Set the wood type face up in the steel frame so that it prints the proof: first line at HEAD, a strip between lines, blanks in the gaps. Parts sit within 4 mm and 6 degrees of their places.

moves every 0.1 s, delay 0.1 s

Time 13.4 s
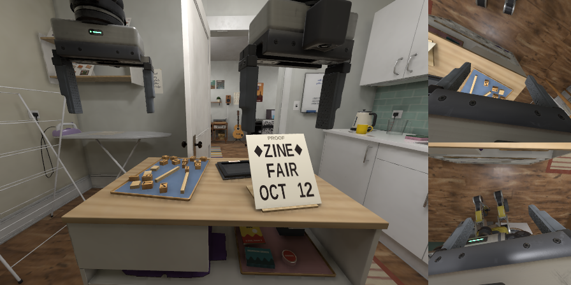C513 R526507298500600500598500521110e584481267 L455502316500600500402500478110e434481256 E487513

hold
R500498500 L500498500
R500492500e500492500 L500492500e500492500
R500485500e500484500 L500485500e499484499
R500479500e500479500 L500479500e500479500
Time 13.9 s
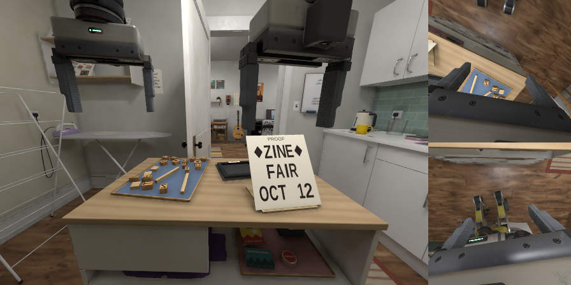C513 R526507298500600500598500522110e584482267 L455502316500600500402500479110e434483256 E487513

R500475500e498478500 L500474500e506478500
R500475500e498478500 L500475500e507478500
R500478500e499480500 L500478500e503479499
R500480500e500480500 L500480500e500480500
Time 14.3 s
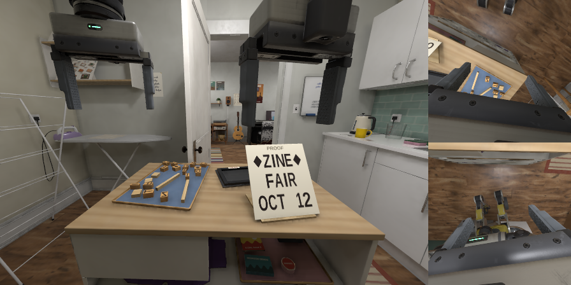C513 R526505298500600500598500521110e583482267 L455500316500600500402500478110e436482256 E487513

R500480500e500480500 L500479500e502479499
R500480500e500480500 L500480500e500480500
R500481500e501480500 L500481500e498480501
R500481500e501480500 L500481500e497480501
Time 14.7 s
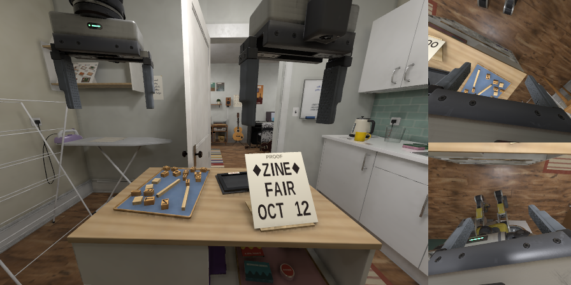C513 R526505298500600500598500522110e583482267 L455500316500600500402500479110e436482256 E487513

R500481500e501480500 L500481500e497480501
R500483500e502480500 L500484500e494481500
R500490500e502486500 L500490500e494485499
hold
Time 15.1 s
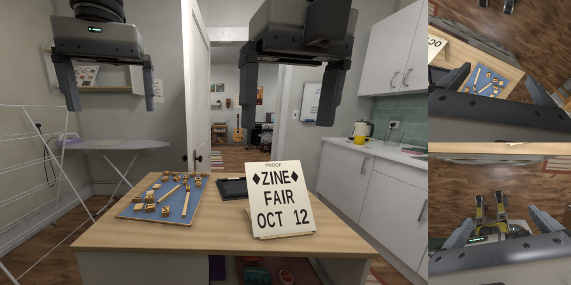C513 R526507298500600500598500522110e584482267 L455501316500600500402500478110e435482256 E487513

hold
hold
hold
hold
B500500505
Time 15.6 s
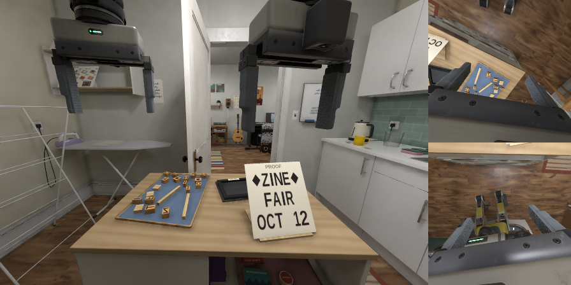C513 R526507298500600500598500521110e584481267 L455502316500600500402500478110e434481256 E487513

B500500514
B500500525
L498500500 B500500535
R499500500 B500500545
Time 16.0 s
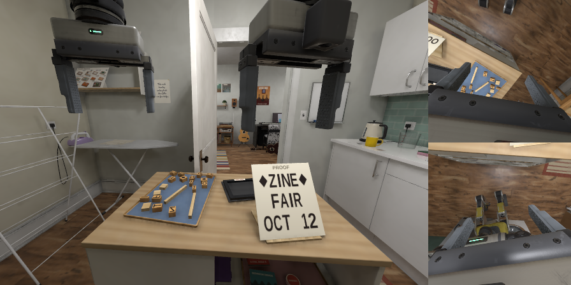C513 R526507298500600500598500522110e585481266 L455502316500600500402500478110e435481257 E487513

B500500554
B500500562
B500500568
B500500573
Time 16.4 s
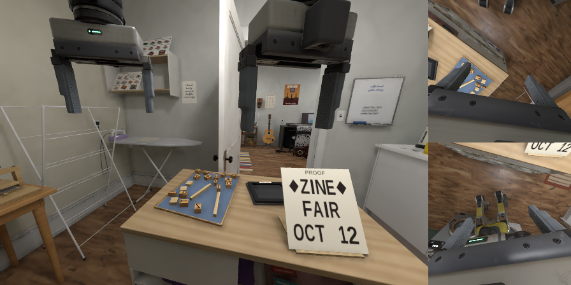C513 R525507298500600500598500521110e585481265 L455502316500600500402500478110e435481258 E487513

B500500576
B500500578
B500500579
B500500579
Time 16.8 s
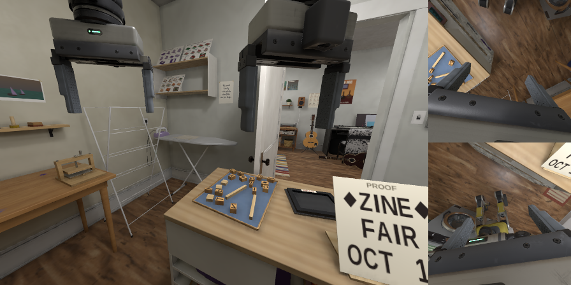C513 R526507298500600500598500521110e585481265 L455502316500600500402500478110e435481258 E487513

B500500577
B500500573
R500500500 B500500567
B500500560
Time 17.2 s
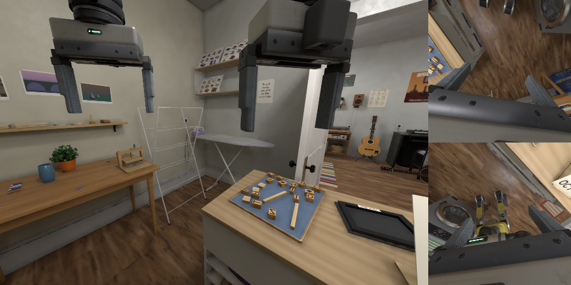C513 R526507298500600500598500521110e585481265 L455502316500600500402500478110e435481258 E487513

B500500552
B500500544
B500500535
B500500524
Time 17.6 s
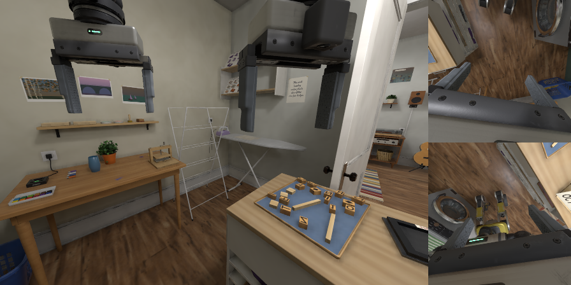C513 R525507298500600500598500521110e585481266 L455502316500600500402500478110e434481257 E487513

R501500500 L501500500 B500500513
B502500501
B509500488
B520500473
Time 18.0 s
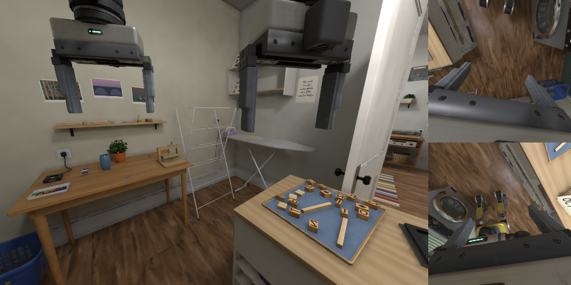C513 R526507298500600500598500521110e584481267 L455502316500600500402500478110e434482255 E487513

R501500502 L501501503 B531499459
B541498448
B548497438
B553497431
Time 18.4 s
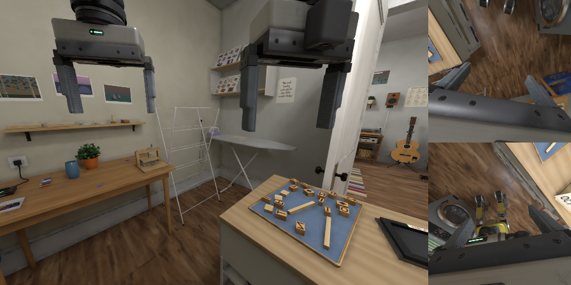C513 R526507298500600500598500521110e584481267 L455502316500600500402500479110e434482252 E487513

B555496427
L501500501 B555496427
B553496430
R501500499 B549497436
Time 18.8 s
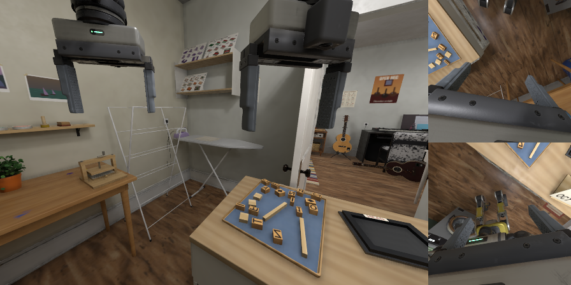C513 R526507298500600500598500521110e584481266 L455502316500600500402500478110e434482251 E487513

B542498445
R500500499 B533499456
L500499498 B523499469
L499499498 B512499483
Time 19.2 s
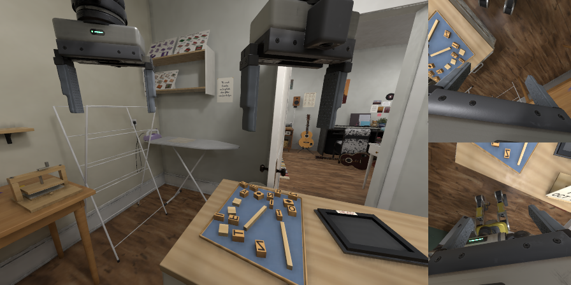C513 R526507298500600500598500521110e584481266 L455502316500600500402500478110e434482254 E487513

B504500491
R499499498 L499499497 B500500486
B500500472
L501500501 B502500457
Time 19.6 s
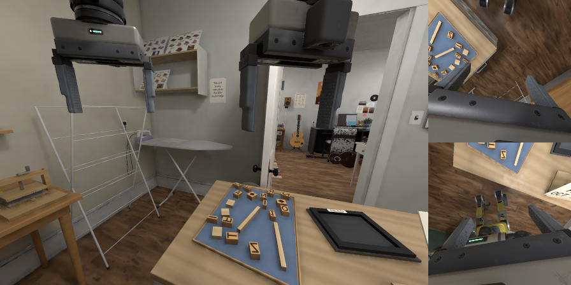C513 R526507298500600500598500522110e584481268 L455502316500600500402500478110e434482256 E487513

R502501501 B504500445
L501501501 B504500436
B504500430
B504500428
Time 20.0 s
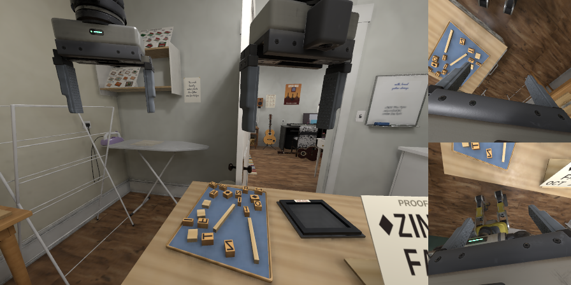C513 R526507298500600500598500521110e583481269 L455502316500600500402500478110e433482254 E487513

B504500430
R500500500 B503500436
B503500444
B502500455
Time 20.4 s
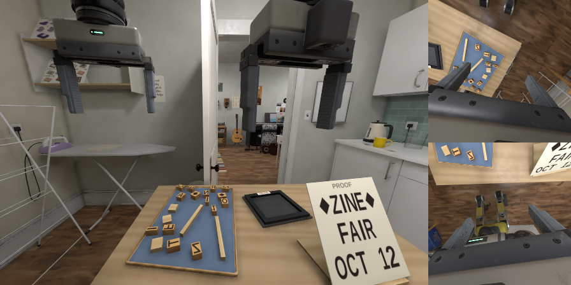C513 R526507298500600500598500521110e583481269 L455502316500600500402500478110e433482255 E487513

B502500469
R499500500 B501500484
L498500499
hold
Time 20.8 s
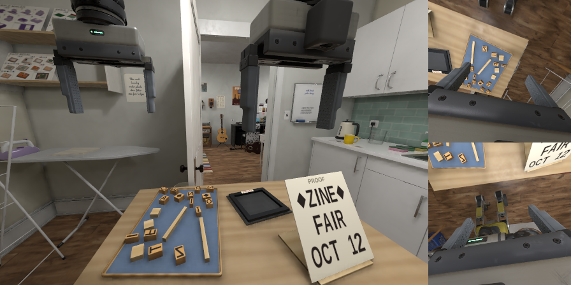C513 R526507298500600500598500522110e584481267 L455502316500600500402500479110e434482256 E487513

R499500500
hold
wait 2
B500500499
B500500490
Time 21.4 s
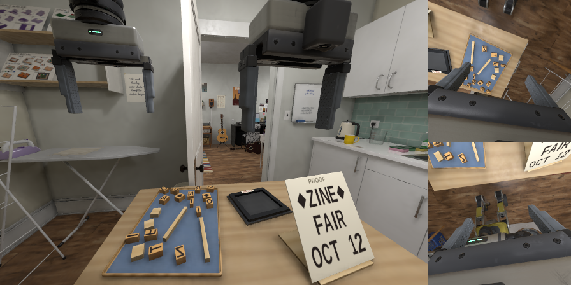C513 R526507298500600500598500521110e584481267 L455502316500600500402500478110e434482256 E487513

B500500474
R501500500 B500500457
L502500500 B500500444
B500500436
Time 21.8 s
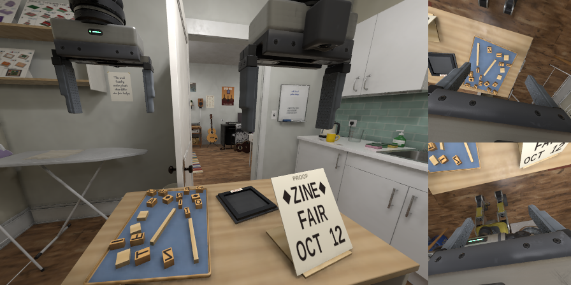C513 R526507298500600500598500521110e583481269 L455502316500600500402500478110e433482254 E487513

R501500500 L501500501 B500500433
B500500435
L500500500 B500500442
B500500454
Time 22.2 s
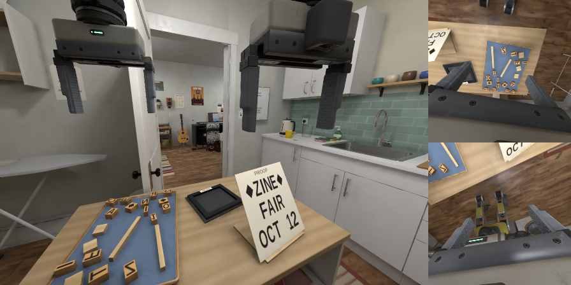C513 R526507298500600500598500521110e583481269 L455502316500600500402500479110e433482255 E487513

B500500469
B500500486
R498500500 L498500499 B500500497
B500500498
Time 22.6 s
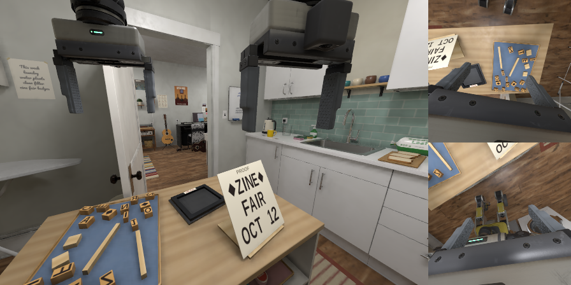C513 R526507298500600500598500521110e584481267 L455502316500600500402500479110e434482256 E487513

B501500495
B501500491
B501500489
B501500487
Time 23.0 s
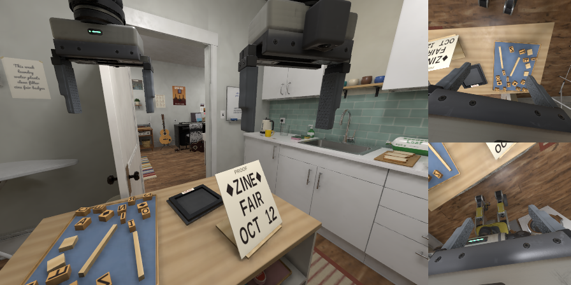C513 R526507298500600500598500521110e584481267 L455502316500600500402500478110e433481255 E487513

L500500500 B501500486
B501500485
B501500484
B501500483
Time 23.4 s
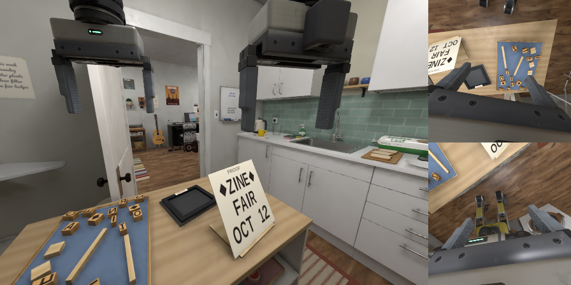C513 R526507298500600500598500521110e584481268 L455502316500600500402500479110e434482255 E487513

B501500483
B502500484
B502500485
B501500486
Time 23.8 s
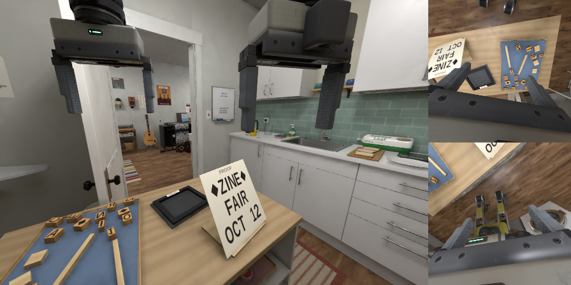C513 R526507298500600500598500521110e584481268 L455502316500600500402500478110e434482255 E487513

B501500487
B501500489
B500500492
B500500494
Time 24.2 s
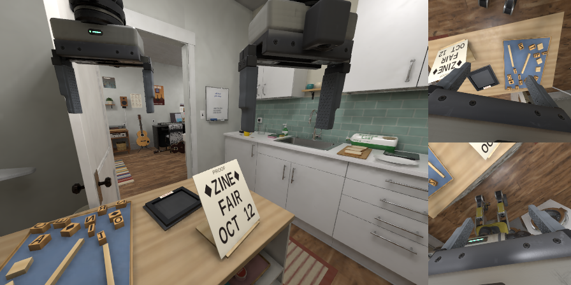C513 R526507298500600500598500521110e584481267 L455502316500600500402500478110e434482256 E487513

hold
hold
B500500500
B500500499
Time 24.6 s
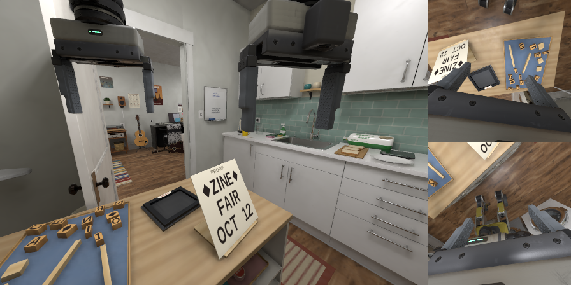C513 R526507298500600500598500521110e584481267 L455502316500600500402500478110e434481256 E487513

B500500498
B500500497
B501500497
B501500497
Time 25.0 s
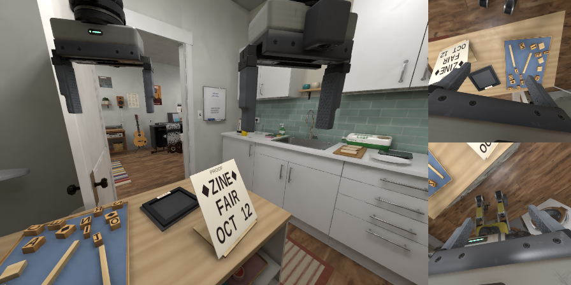C513 R526507298500600500598500521110e584481267 L455502316500600500402500478110e434482256 E487513

B500500496
B500500495
B500500495
B501500495
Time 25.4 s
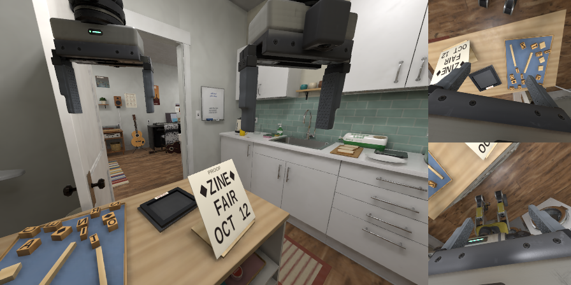C513 R526507298500600500598500521110e584481268 L455502316500600500402500478110e434482256 E487513

B501500494
B500500493
B500500493
B501500493
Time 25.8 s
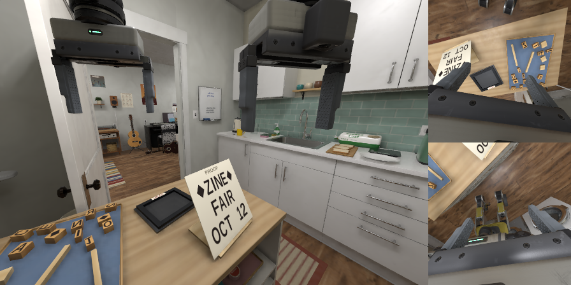C513 R526507298500600500598500521110e584481267 L455502316500600500402500478110e434481256 E487513

B501500492
B501500492
B500500492
B500500492
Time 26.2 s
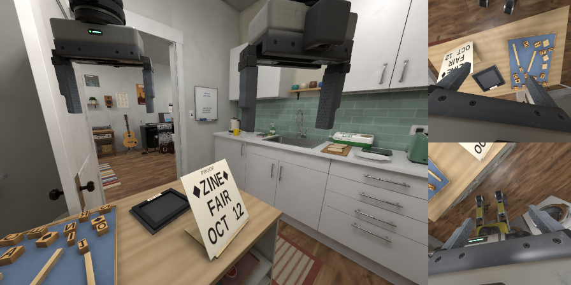C513 R526507298500600500598500521110e584481267 L455502316500600500402500478110e434482256 E487513

B501500491
B501500491
B501500491
B501500491
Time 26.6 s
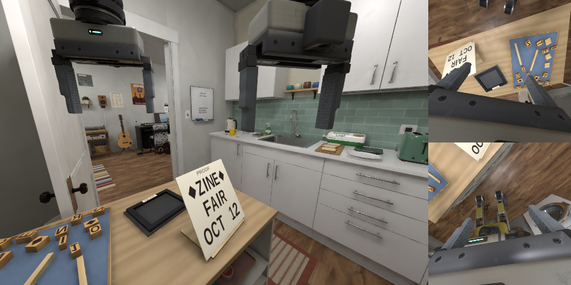C513 R526507298500600500598500521110e584481267 L455502316500600500402500478110e434481256 E487513

B501500491
B500500491
B500500491
B501500492
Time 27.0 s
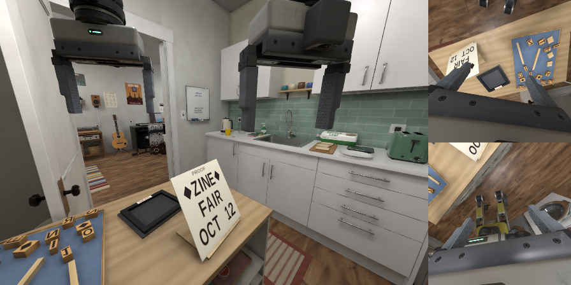C513 R526507298500600500598500521110e584481268 L455502316500600500402500478110e434481256 E487513

B501500492
B501500492
B501500491
B501500492
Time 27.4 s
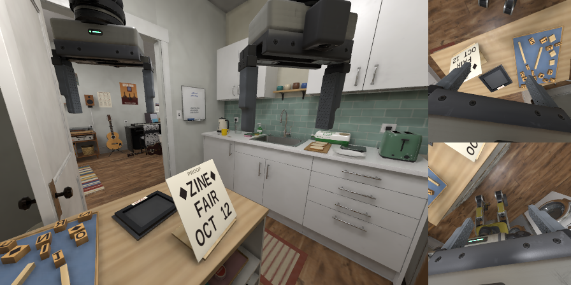C513 R526507298500600500598500521110e584481267 L455502316500600500402500478110e434482256 E487513

B500500492
B500500493
B500500493
B501500493
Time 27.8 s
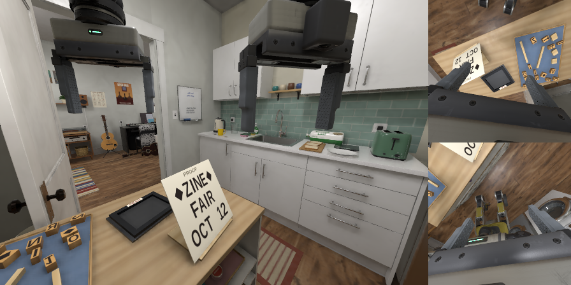C513 R526507298500600500598500521110e584481268 L455502316500600500402500478110e434482256 E487513

B501500494
B501500494
B500500495
B500500495
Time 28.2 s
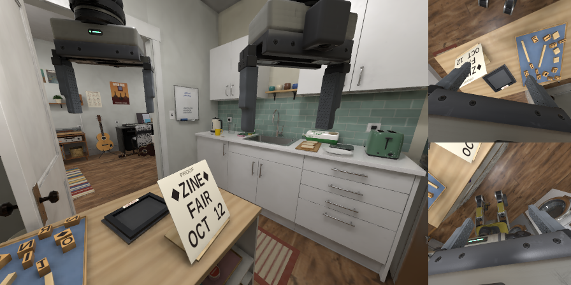C513 R526507298500600500598500521110e584481267 L455502316500600500402500478110e434482256 E487513

B500500496
B500500496
B500500497
B501500498
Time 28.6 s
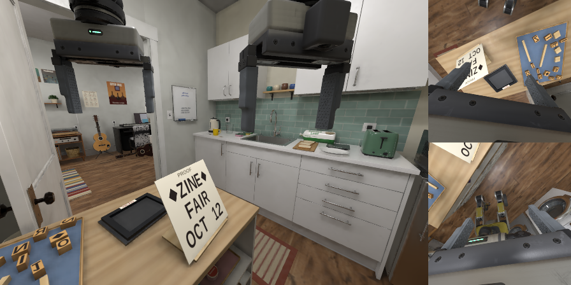C513 R526507298500600500598500521110e584481267 L455502316500600500402500478110e434481256 E487513

B501500498
hold
hold
hold
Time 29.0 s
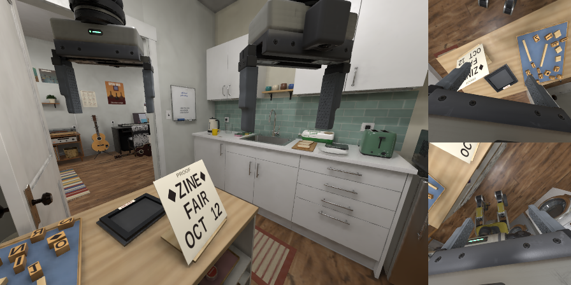C513 R526507298500600500598500521110e584481267 L455502316500600500402500478110e434481256 E487513

B500500499
B500500498
hold
B500500499
B500500498
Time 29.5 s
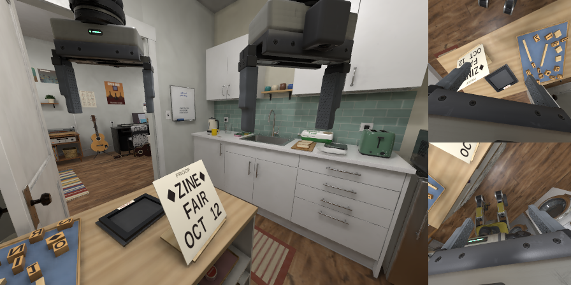C513 R526507298500600500598500521110e584481267 L455502316500600500402500478110e434482256 E487513

B500500497
B500500496
B500500495
B501500493
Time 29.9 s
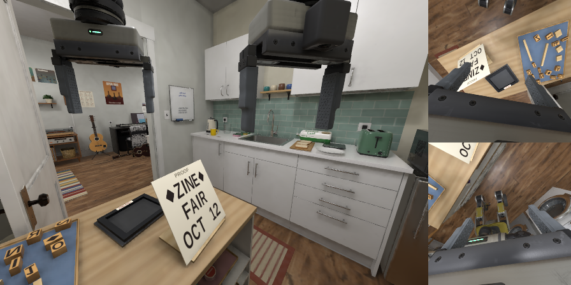C513 R526507298500600500598500521110e584481267 L455502316500600500402500478110e434482256 E487513

B501500492
B501500492
B501500491
B501500490
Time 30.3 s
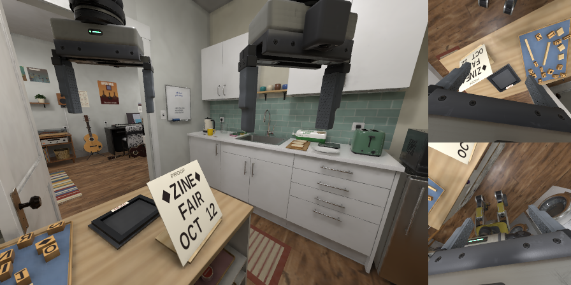C513 R526507298500600500598500521110e584481267 L455502316500600500402500478110e434481256 E487513

B501500489
B501500488
B501500487
B501500486
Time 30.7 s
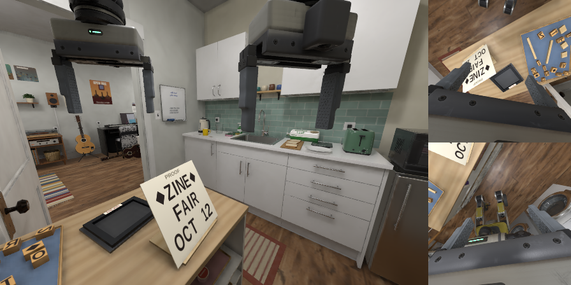C513 R526507298500600500598500521110e584481267 L455502316500600500402500478110e434482256 E487513

B501500485
B501500485
B501500485
B501500484
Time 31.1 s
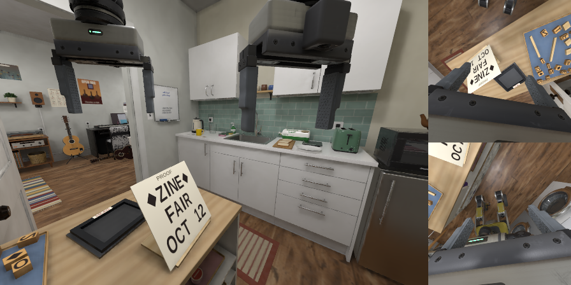C513 R526507298500600500598500521110e584481267 L455502316500600500402500478110e434482256 E487513

B501500483
B501500483
B502500483
B502500482
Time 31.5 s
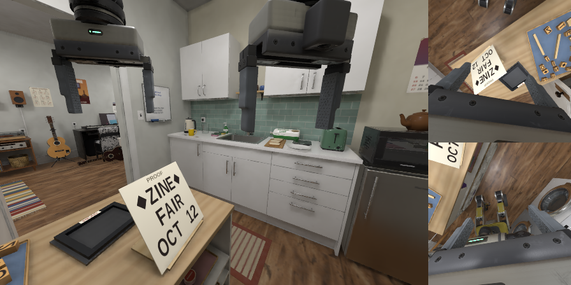C513 R526507298500600500598500521110e584481267 L455502316500600500402500478110e434482256 E487513

B502500482
B501500482
B501500482
B501500482
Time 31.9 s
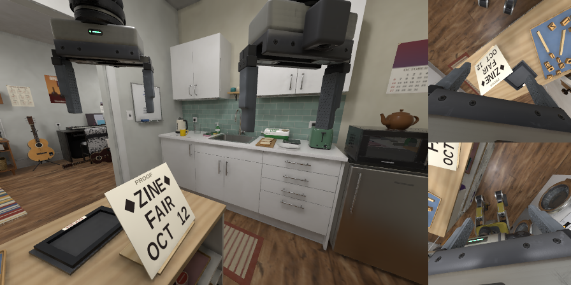C513 R526507298500600500598500521110e584481267 L455502316500600500402500478110e434482256 E487513

B502500482
B502500482
B501500483
B501500483
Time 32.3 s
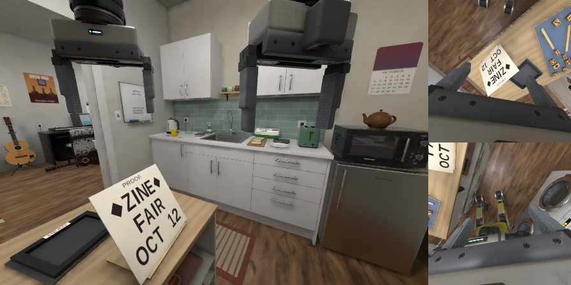C513 R526507298500600500598500521110e584481267 L455502316500600500402500478110e434482256 E487513

B501500483
B502500484
B501500484
B501500485
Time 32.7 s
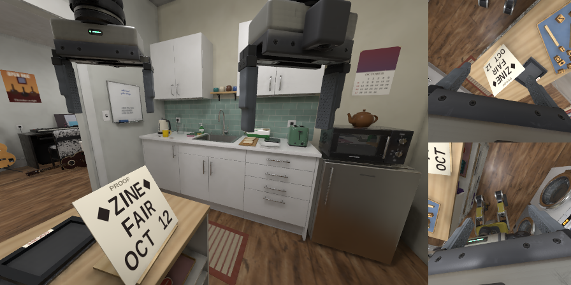C513 R526507298500600500598500521110e584481267 L455502316500600500402500478110e434482256 E487513

B501500485
B501500486
B501500487
B501500488
